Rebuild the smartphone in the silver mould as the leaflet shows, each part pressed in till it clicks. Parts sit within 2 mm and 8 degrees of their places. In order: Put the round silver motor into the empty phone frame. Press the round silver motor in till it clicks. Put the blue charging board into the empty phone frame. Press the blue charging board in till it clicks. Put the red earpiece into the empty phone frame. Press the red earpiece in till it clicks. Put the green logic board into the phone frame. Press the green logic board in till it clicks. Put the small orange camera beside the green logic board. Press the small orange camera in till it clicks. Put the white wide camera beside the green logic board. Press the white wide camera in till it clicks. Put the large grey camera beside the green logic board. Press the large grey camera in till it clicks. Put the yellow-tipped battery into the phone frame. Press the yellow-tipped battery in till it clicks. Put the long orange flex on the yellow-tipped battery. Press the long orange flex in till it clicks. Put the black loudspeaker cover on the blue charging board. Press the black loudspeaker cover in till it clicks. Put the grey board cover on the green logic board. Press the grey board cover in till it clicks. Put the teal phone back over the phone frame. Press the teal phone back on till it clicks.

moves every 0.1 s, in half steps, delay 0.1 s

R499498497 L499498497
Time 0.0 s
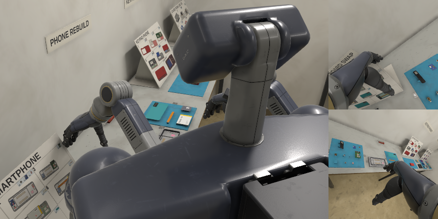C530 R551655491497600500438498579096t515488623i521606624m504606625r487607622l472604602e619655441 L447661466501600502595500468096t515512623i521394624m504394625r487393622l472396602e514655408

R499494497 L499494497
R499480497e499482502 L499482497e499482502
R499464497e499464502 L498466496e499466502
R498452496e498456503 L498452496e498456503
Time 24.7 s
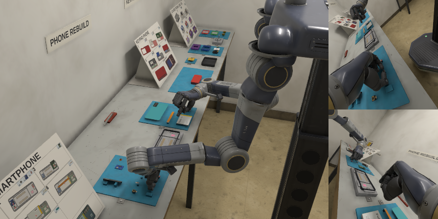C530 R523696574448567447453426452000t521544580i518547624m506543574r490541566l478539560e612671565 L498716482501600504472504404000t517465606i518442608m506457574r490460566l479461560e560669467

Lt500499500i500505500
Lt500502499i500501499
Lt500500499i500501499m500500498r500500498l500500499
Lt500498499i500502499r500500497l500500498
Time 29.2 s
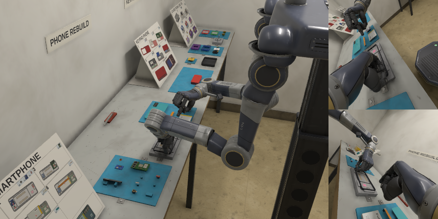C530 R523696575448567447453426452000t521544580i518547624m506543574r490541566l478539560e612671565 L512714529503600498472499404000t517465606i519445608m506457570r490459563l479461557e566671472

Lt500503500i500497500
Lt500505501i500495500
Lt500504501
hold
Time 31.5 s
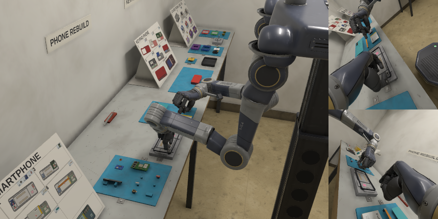C530 R523696575448567447453426452000t521544580i518547624m506543574r490541566l478539560e612671565 L511708529503600498472499404008t517469607i518437608m506457574r490459566l478461559e565670472

L450486474
R500500496 L425486462502500501500t500502499
R497500482504500498500 L407488453503500502500
R492502461508500493500 L398492448503500502500
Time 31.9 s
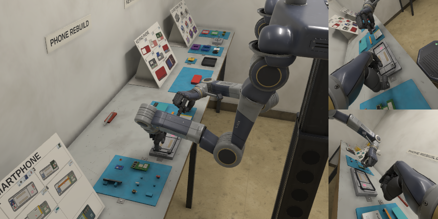C530 R522696574449568447453426452000t521544580i518547624m506543574r490541566l478539560e613671564 L498705523503600500472501404016t517475607i517431608m506457574r490459566l478461559e553667473

R488504433514500487500 L398494448503498502500
R482508411517500482500 L404498450
R480510398520500481500 L413504455501500503500
R478510393520500481500 L425510462502500504500
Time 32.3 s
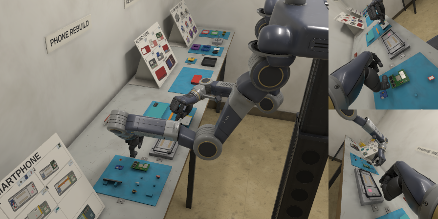C530 R519698558457579455445438444000t521544580i518547624m506543574r490541566l478539560e620670563 L476705512502600502472503404016t517475606i517431608m506457574r490459566l478461559e535659473

R477510395520502481500 L446518474
R479510400519502483500 L466520483
R482516418516500488500 L484516491
R486524439511500493500 L497512498
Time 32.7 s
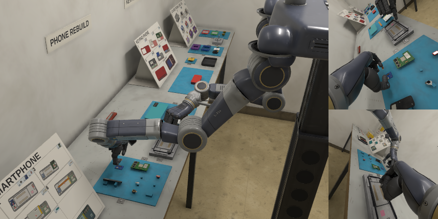C530 R514702534470590469438457435000t521544580i518547624m506543574r490541566l478539560e620670567 L464709506501600503472504404016t517475606i517431608m506457574r490459566l478461559e527652472

R493528464505502496500
R499526486
R500522496500500500500
R501518498
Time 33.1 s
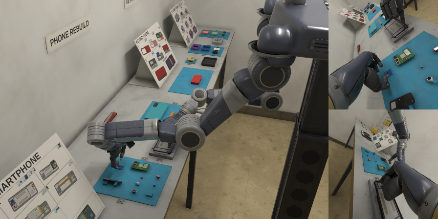C530 R512708529472591471436460435000t521544580i518547624m506543574r490541566l478539560e618671568 L464710506501600503472503404016t517475606i517431608m506457574r490459566l478461559e527652472

R502514501
R502512501
R502510501
R503510499
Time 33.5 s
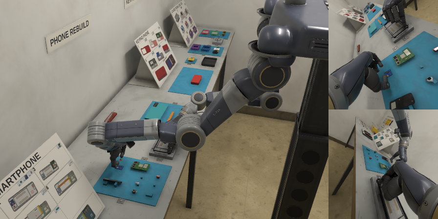C530 R512711529471591471436459435000t521544580i518547624m506543574r490541566l478539560e618671568 L464710506501600503472503404016t517475606i517431608m506457574r490459566l478461559e527652472

R503512499i499501500
R502516501
R503518502
Ri499502501
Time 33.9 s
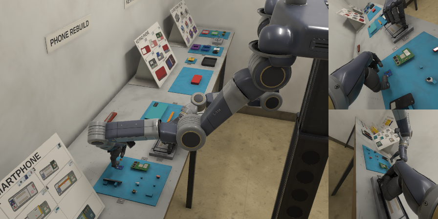C530 R512711529471591471436459435000t521544580i517547624m506543574r490541566l478539560e618671568 L464710506501600503472503404016t517475606i517431608m506457574r490459566l478461559e527652472

hold
R504512500i500501500
R503506499i500499500
R503498499i499500500
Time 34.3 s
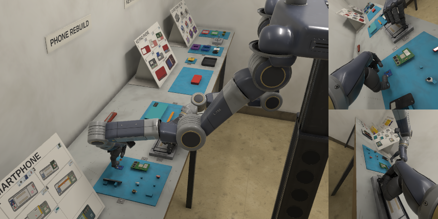C530 R512711529471591471436459435000t521544580i517550625m506543574r490541566l478539560e618671568 L464710506501600503472503404016t517475606i517431608m506457574r490459566l478461559e527652472

R503488499i499501500
R503478499i500498499
R503470499 L504498500
R502466501i500499500
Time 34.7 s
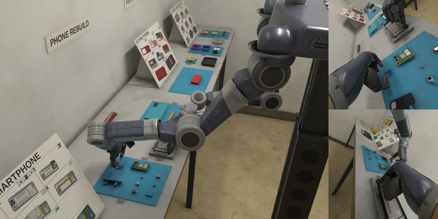C530 R512708529472591471436460435000t521544580i517548624m506543574r490541566l478539560e618671568 L464710506501600503472503404016t517475606i517431608m506457574r490459566l478461559e527652472

R502472501
R502480501i500499500
Ri500499500
R503496499
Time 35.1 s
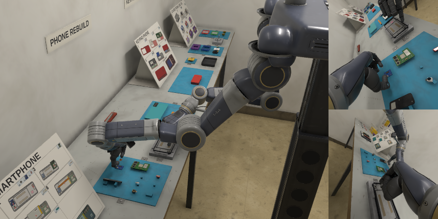C530 R512703529472591471436460435000t521544580i517547624m506543574r490541566l478539560e618671568 L464710506501600503472503404016t517475606i517431608m506457574r490459566l478461559e527652472

hold
hold
L503506499
L502514501
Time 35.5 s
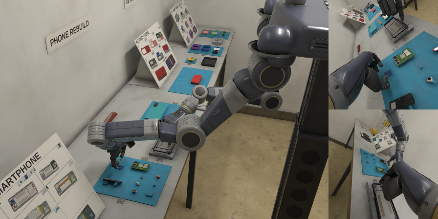C530 R512703529472591471436460434000t521544580i517547624m506543574r490541566l478539560e618671568 L464711506501600503472503404016t517475606i517431608m506457574r490459566l478461559e527652472

L502520501
L502526501
L502526501
L502520501
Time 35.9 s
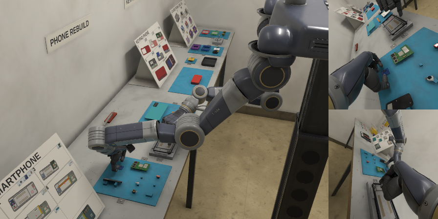C530 R512703529472591471436460435000t521544580i517547624m506543574r490541566l478539560e618671568 L464717507501600503472503404016t517475606i517431608m506457574r490459566l478461559e526651472

L502512501
L502506501
L503502499
hold
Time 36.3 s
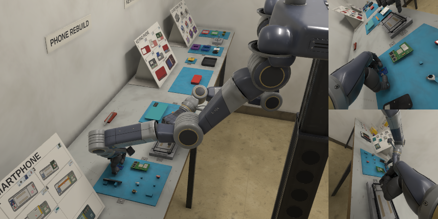C530 R512703529472591471436460435000t521544580i517547624m506543574r490541566l478539560e618671568 L464719507501600503472503404016t517475606i517431608m506457574r490459566l478461559e525651472

hold
Lt500495500i500505500
hold
Li501505500
Li500505500
Lt500498500i500505500
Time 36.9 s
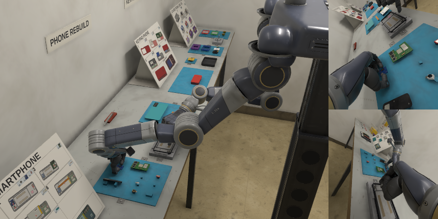C530 R512703529472591471436460435000t521544580i517547624m506543574r490541566l478539560e618671568 L464719506501600503472503404009t517471606i518437608m506457574r490459566l478461559e525651472

Lt500501500i500501500
Lt500500499i500502498m500500499r500500499l501500499
Lt500499499m500500497r500500497l501500498
Lt500497499i500503499l501500497
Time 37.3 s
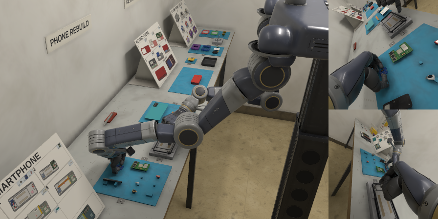C530 R512703529472591471436460435000t521544580i517547624m506543574r490541566l478539560e618671568 L464719507501600503472503404009t517471606i518438608m506457572r490459564l479461558e525651472

Lt500498500m500500497r500500497
Lm500500497r499500497l500500498
Ll500499498
hold
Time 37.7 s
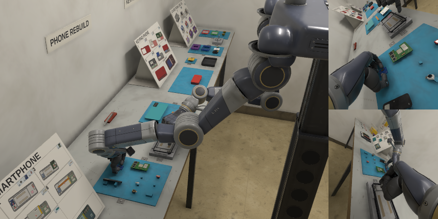C530 R512703529472591471436460435000t521544580i517547624m506543574r490541566l478539560e618671568 L464719507501600503472503404008t517470607i518438608m506457568r490459560l479460555e525651472

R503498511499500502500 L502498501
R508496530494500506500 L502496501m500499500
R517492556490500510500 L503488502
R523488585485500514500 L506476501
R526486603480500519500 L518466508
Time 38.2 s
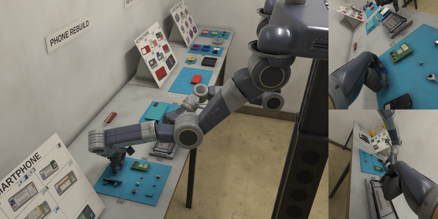C530 R515701541465587465439450438000t521544580i517547624m506543574r490541566l478539560e622670565 L464716507501600503472503404009t517470607i518438608m506456568r490459560l479460555e527652472

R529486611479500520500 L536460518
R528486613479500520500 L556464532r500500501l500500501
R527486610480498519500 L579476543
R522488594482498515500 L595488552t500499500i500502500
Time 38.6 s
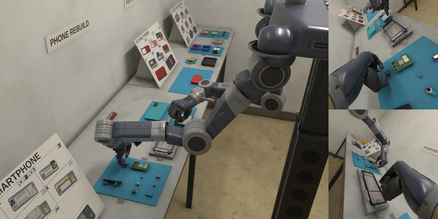C530 R520698562453575454447434446000t521544580i517547624m506543574r490541566l478539560e618670563 L473709512500600503472503404006t517469606i518440607m506456568r490459561l478460555e539661473

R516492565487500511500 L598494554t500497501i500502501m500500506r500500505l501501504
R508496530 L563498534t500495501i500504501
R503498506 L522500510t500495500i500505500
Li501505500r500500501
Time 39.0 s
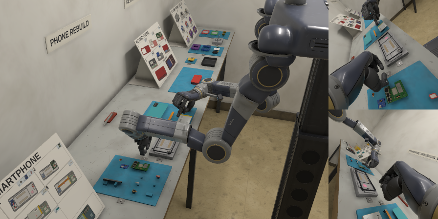C530 R523696574448568448452427452000t521544580i517547624m506543574r490541566l478539560e613671564 L490708521500600503472503404001t517466607i518444608m506456574r490459566l479461559e550666474

R499500497500500500500 L499500497500500500500t500497499i501505499
L501498498t500501500i500499500
L498494496t500510501i498485500
R504498500 L489490491t500512500i498483500
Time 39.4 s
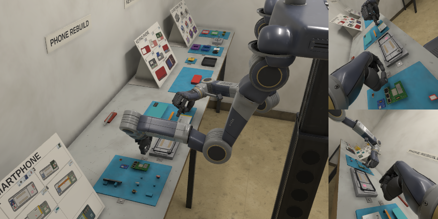C530 R522696574448568448452427452000t521544580i517547624m506543574r490541566l478539560e613671564 L489708521500600503472503404000t517464606i519446608m506456574r490459566l479461559e550666474

L466486478500502500500
L443484463
L431490456501504498500
L429502455
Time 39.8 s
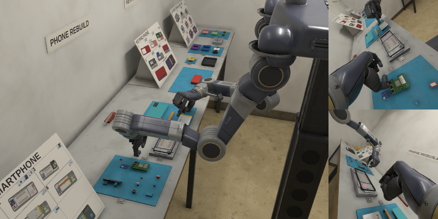C530 R522696574448568448452427452000t521544580i517547624m506543574r490541566l478539560e613671564 L478705514501600503470503405016t517475606i517431608m506456574r490459566l479461559e539661473

L445514464502502501500
L467520477
L488518489499502502500
L498512496
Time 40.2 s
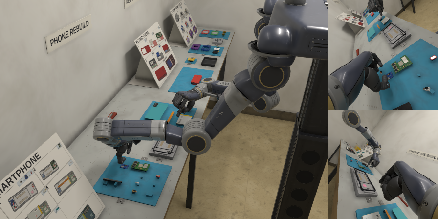C530 R522696574448568448452427451000t521544580i517547624m506543574r490541566l478539560e613671564 L469709508501600504469504405016t518475606i517431608m506456574r490459566l479461559e531655472

L500506500
L502502501
hold
hold
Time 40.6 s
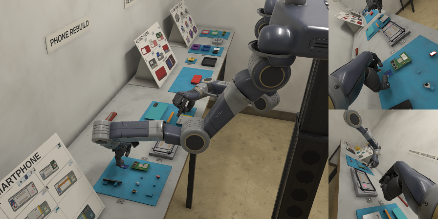C530 R522696574448568448452427452000t521544580i517547624m506543574r490541566l478539560e613671564 L469711508501600503469504405016t518475606i517431608m506456574r490459566l479461559e531655472

hold
L503504499
L503512499
L503522499
L502526501
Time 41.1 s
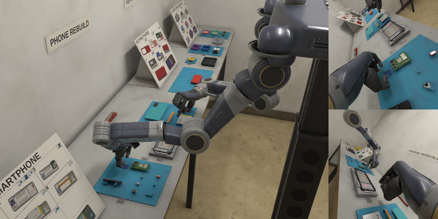C530 R522696574448568448452427452000t521544580i517547624m506543574r490541566l478539560e613671564 L469714508501600503469504405016t518475606i517431608m506456574r490459566l479461559e531655472

L502524501
L503520499
L503514499
L501506498
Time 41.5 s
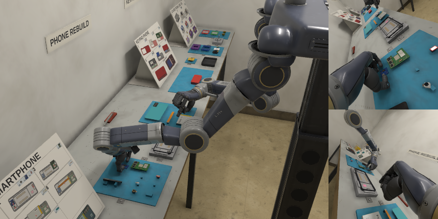C530 R522696574448568448452427451000t521544580i517547624m506543574r490541566l478539560e613671564 L469718508501600503469504405016t518475606i517431608m506456574r490459566l479461559e530655472

hold
hold
hold
Lt500495500i500505500
hold
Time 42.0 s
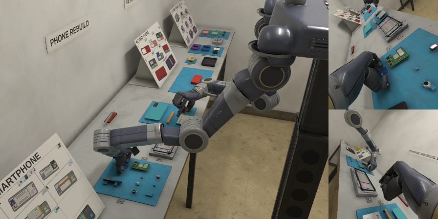C530 R522696574448568448452427452000t521544580i517547624m506543574r490541566l478539560e613671564 L469719508501600503469504405013t517472606i517433608m506456574r490459566l479461559e530654472

Li500505500
Li501505500
Lt500499500i501505500
Lt500502500i500501500
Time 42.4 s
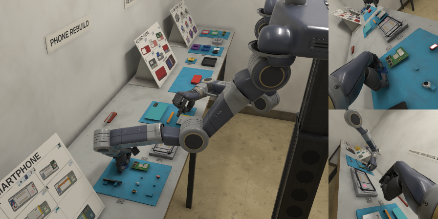C530 R522696574448568448452427452000t521544580i517547624m506543574r490541566l478539560e613671564 L469719508501600503469504405009t518470607i518437608m506456574r490459566l479461559e530655472

L503500499t500500499i500502498m500500498r500500499l500500499
L503502499m500500497r500500497l500500498
Lt500498499i500503499m500500497l500500497
L502502501m500500497r500500497
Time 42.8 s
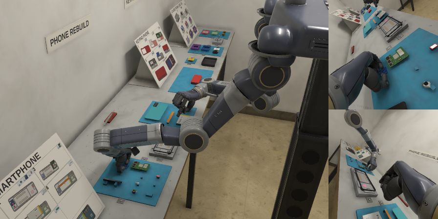C530 R522696574448568448452427451000t521544580i517547624m506543574r490541566l478539560e613671564 L469719508501600503469504405009t518471606i518438608m506456571r490460563l478461557e530654472

Lm500500497r500500497l501499498
Lr500499498
Ll500499499
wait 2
L502500501
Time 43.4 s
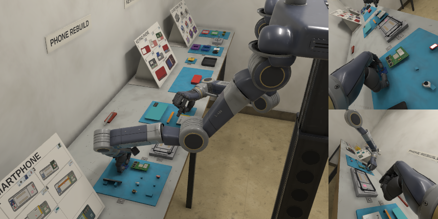C530 R522696574448568448452427451000t521544580i517547624m506543574r490541566l478539560e613671564 L469719508501600503469504405009t518471606i518438608m507456569r490459561l478460555e530654472

hold
hold
L504498500
L504494500
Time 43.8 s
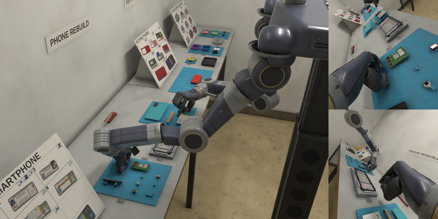C530 R522696574448568448452427452000t521544580i517547624m506543574r490541566l478539560e613671564 L469719508501600503469504405009t518471606i518438608m507456569r490459561l478460555e530655472

L502490501
L503482502
L510472503
L524464511
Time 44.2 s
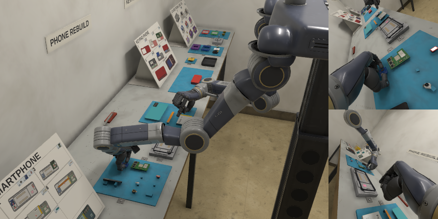C530 R522696574448568448452427452000t521544580i517547624m506543574r490541566l478539560e613671564 L469715509501600503469504405009t518470606i518438608m507456569r490459561l478460555e532656472

L540464523500498500500
L561472535
L578482545
L588492551501498498500
